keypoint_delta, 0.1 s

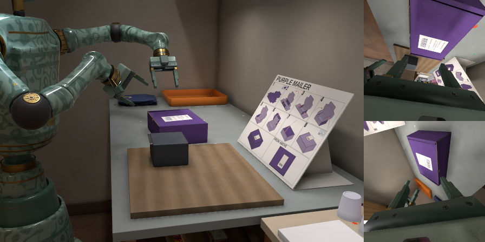R -160 213 1183, 59 53 61, -57 81 -16, 80. L -64 208 1352, 17 82 -55, 96 -1 28, 80. Base. Camera 1237, 0 26 97, 100 -1 0

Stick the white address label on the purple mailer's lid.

done
